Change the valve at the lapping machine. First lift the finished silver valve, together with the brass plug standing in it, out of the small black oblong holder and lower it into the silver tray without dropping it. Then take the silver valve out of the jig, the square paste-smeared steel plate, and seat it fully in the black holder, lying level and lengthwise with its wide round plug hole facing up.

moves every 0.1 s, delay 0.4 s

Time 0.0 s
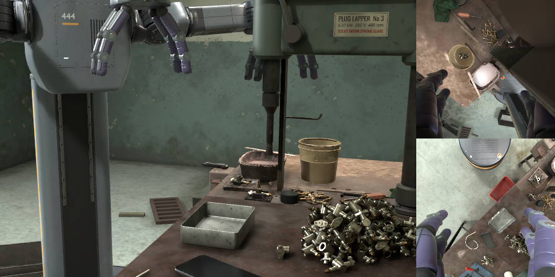C510 R468511498500600500589500545151t522413676i522587676m478587676r478413676e362462509 L550518572500600499411499455151t522588676i522412676m478412676r478588676e543477675

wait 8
R500500500
Rt500501500i500499500m500499500r500501500
R502503502500498498500t500509500i500491500m500491500r500509500
R506507504499496496500t500512500i500488500m500488500r500512500
R511513507498493493500t500511500i500489500m500489500r500511500
R515518510497490490500t500508499i500490499m500490499r500510499
R518521512496489488500t500505500i500489500m500489500r500511500
R518521513496488488500t500505500i500489500m500489500r500511500
R518521513496488488500t500506500i500488500m500488500r500512500
R518521512495488488500t500508500i500489500m500489500r500511500e490513498
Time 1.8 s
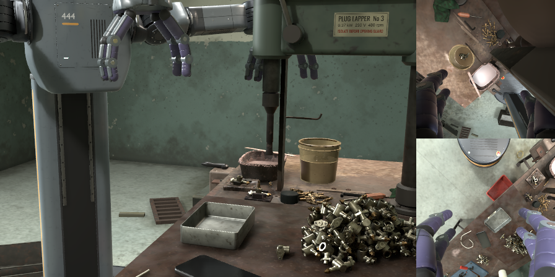C510 R472514499506600499586496551132t522424676i522576676m478576676r478424676e361464508 L550518572500600499411499455151t522588676i522412676m478412676r478588676e543477675

R518521512494489488500t500508500i500489500m500489500r500511500
R517520513494489488500t500508500i500488500m500488500r500512500
R517521513493489488500t500509500i500488498m500488498r500512498
R517521512493489488500t500509500i500488492m500488492r500512492
R517522513492489488500t500509500i500488485m500488485r500512485
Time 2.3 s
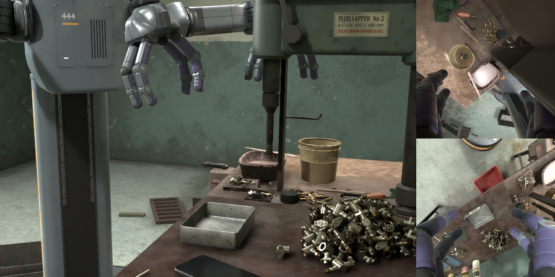C510 R482525506528596495570484569106t522434676i522559676m478559676r478441676e356472507 L550518572500600499411499455151t522588676i522412676m478412676r478588676e543477675

R517521513492490488500t500509500i500488482m500488482r500512482
R516521513491490488500t500512492i500489487m500489487r500511487
R516522513491490488500t500512488i500490494m500490494r500510494
R516523514491491488500t500512483i500490499m500490499r500510499e498520501
R516523513490492488500t500512487i500495500m500495500r500505500
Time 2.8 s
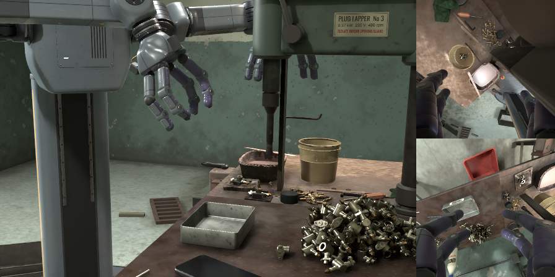C510 R493537513549587491550481584073t522447676i522540669m478540669r478460669e353481506 L550518572500600499411499455151t522588676i522412676m478412676r478588676e543477675

R518524515489492488500t500509492i500495500m500495500r500505500
R522528517489492489500t500507497i500496500m500496500r500504500
R526530519490493490500t500505499
R529533520492494492500t500505500
R531532520495497494500t500504500
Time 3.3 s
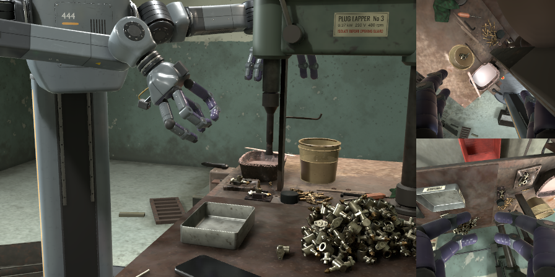C510 R502548520567573487531488594039t522467659i522525656m478525656r478475656e352492506 L550518572500600499411499455151t522588676i522412676m478412676r478588676e543477675

R531530518498499497500t500503499i500497498m500497498r500503498
R527524515t500504500i500499500m500499500r500501500
R519517510t500501499i500497499m500497499r500503499
R510510505t500503498i500495498m500495498r500505498
Rt500501500i500501500m500501500r500499500
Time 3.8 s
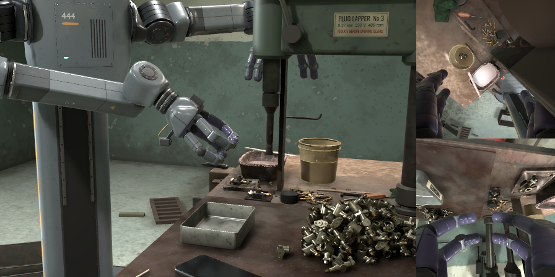C510 R517564530579560486518499598025t522476656i522521656m478521656r478479656e362510510 L550518572500600500411499455151t522588676i522412676m478412676r478588676e543477675

R501500500
hold
hold
hold
R507506498
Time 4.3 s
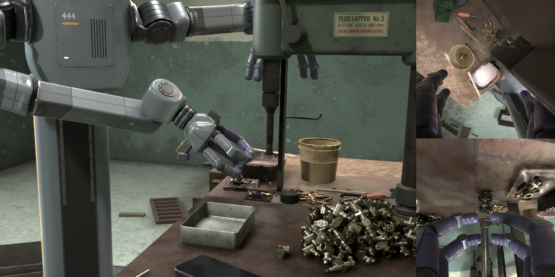C510 R526572535579559486518500598017t522480655i522517654m478517654r478483654e371517514 L550519572500600499411499455151t522588676i522412676m478412676r478588676e543477675

R515512497
R520516496
R521517496 L500500500
R516514497
R510509498
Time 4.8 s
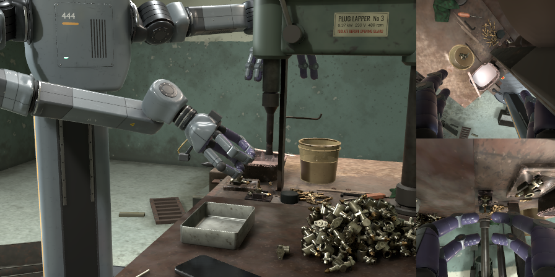C510 R527573535579559486518500598021t522480656i522520655m478520655r478480655e373518514 L550518572500600499411499455151t522588676i522412676m478412676r478588676e543477675

hold
hold
R500500500
hold
Rt500504500i500496500m500496500r500504500
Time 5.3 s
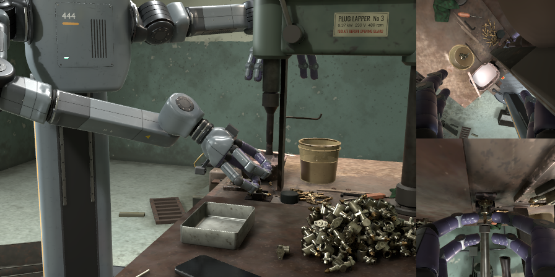C510 R537580533579559486518500598021t522480656i522520655m478520655r478480655e381522518 L550518572500600500411499455151t522588676i522412676m478412676r478588676e543477675

Rt500505500
Rt500505500i500495500m500495500r500505500
Rt500504500i500495500m500495500r500505500
Rt500503500i500496500m500496500r500504500
Rt500499500i500499500m500495500r500505500
Rt500498500i500501500m500495501r500505501
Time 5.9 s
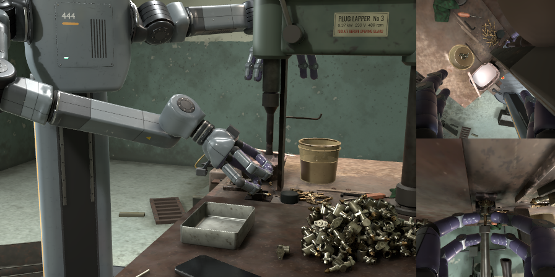C510 R537581533579559485518500598015t522483656i522518656m478518656r478482656e382522519 L550518572500600499411499455151t522588676i522412676m478412676r478588676e543477675

hold
Rt500499500i500501500m500495500r500505500
Rt500502499i500497499m500498499r500502499
Rt500505498i500494497m500496497r500504497
Rt500506500i500495500m500497500r500503500
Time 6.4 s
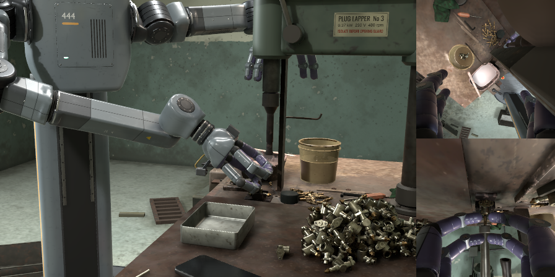C510 R537581533579559486518500598011t522485656i522515656m478511656r478489656e382522519 L550518572500600499411499455151t522588676i522412676m478412676r478588676e543477675

Rt500501500i500499500m500499500r500501500
Rt500502498i500496497m500496498r500504498
Rt500504497i500492495m500493495r500507495
Rt500505497i500492495m500492495r500508495
R499499500t500506497i500491496
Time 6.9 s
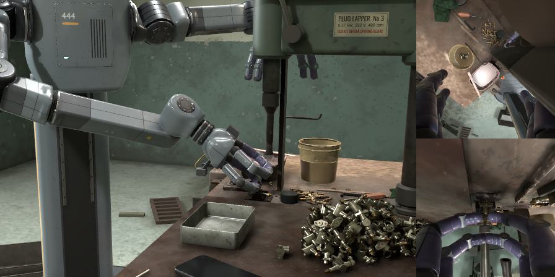C510 R537581533579559485518500598010t522485656i522515656m478508656r478492656e382522519 L550518572500600499411499455151t522588676i522412676m478412676r478588676e543477675

R495495501m500492496r500508496
R491491502
R485487504
R481485505e484491491
R483486505
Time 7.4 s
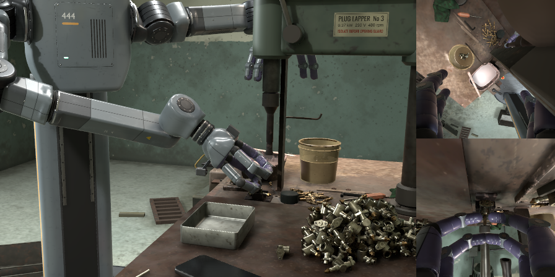C510 R537580533579559486518500598009t522486656i522514656m478507655r478493655e381522519 L550518572500600499411499455151t522588676i522412676m478412676r478588676e543477675

R487491504
R493496502
hold
hold
R497497491
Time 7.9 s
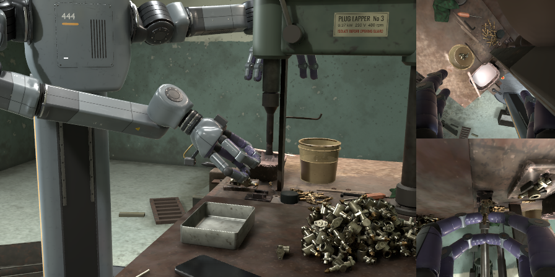C510 R529574535579559485518500598009t522486656i522514656m478507656r478493656e375519515 L550518572500600500411499455151t522588676i522412676m478412676r478588676e543477675

R494494480
R491491468
R489490460
R488491454
R487495452
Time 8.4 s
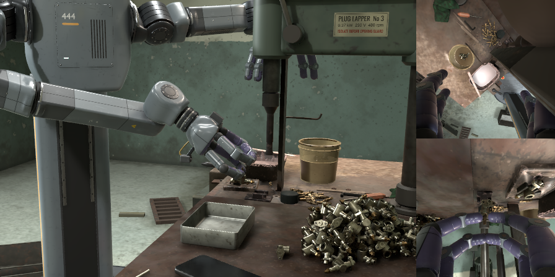C510 R527573534579559485518500598009t522486656i522514656m478507656r478493656e372518514 L550518572500600499411499455151t522588676i522412676m478412676r478588676e543477675

R487498452
R487499451
R487500452e490481495
R487501452e494478495
R488501455e496479496
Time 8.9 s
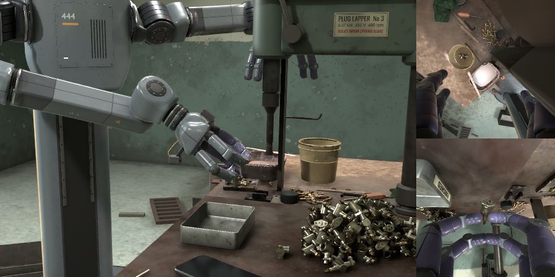C510 R521569512579559486518500598009t522486656i522514657m478507656r478493656e364509510 L550518572500600499411499455151t522588676i522412676m478412676r478588676e543477675

R489500459e498481497
R491500469e500483498
R494499479e503486498
R497500491e502493499
R499500498e499498500
